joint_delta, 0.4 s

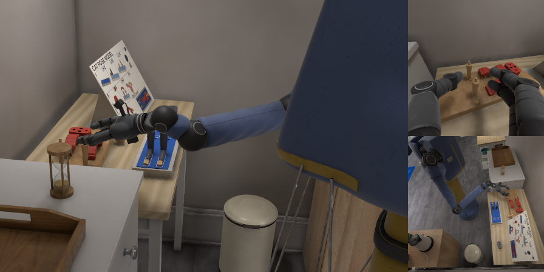R joints 34 22 -75 109 45 -58 113, 799 96 157, 89 21 -39, 24 -97 1, 54, tips 0 -39 177, 15 38 178, -15 38 178. Torso joints 840. Base. Camera -240 1052 801, 50 -76 -41, -82 -57 6

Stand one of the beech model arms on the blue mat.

R487498506461462535544481t500511500i500491500m500490501 B500500500
